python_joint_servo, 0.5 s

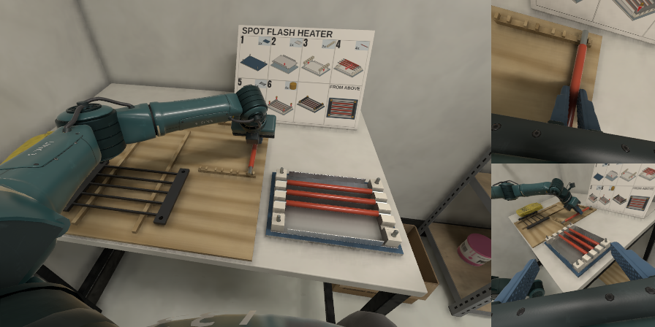R joints 17 33 17 109 -78 93 -47, 436 -244 196, 29 91 -31, 95 -30 0, 110. L joints 71 38 -79 79 -132 69 63, 641 255 30, 51 13 -85, 29 -96 2, 13. Torso joints 336. Base. Camera 105 36 469, 66 31 -68, 43 -90 0
right.servo_j([0.299, 0.571, 0.304, 1.896, -1.367, 1.624, -0.816])
right.gripper.move(0.110)
left.servo_j([1.240, 0.668, -1.380, 1.384, -2.300, 1.203, 1.105])
left.gripper.move(0.013)
torso.move(0.336)
base.move(0.000, 0.000, 0.000)

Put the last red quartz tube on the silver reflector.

right.servo_j([0.298, 0.570, 0.304, 1.896, -1.368, 1.624, -0.818])
left.servo_j([1.321, 0.724, -1.370, 1.567, -2.210, 1.251, 0.991])
left.gripper.move(0.009)
torso.move(0.337)
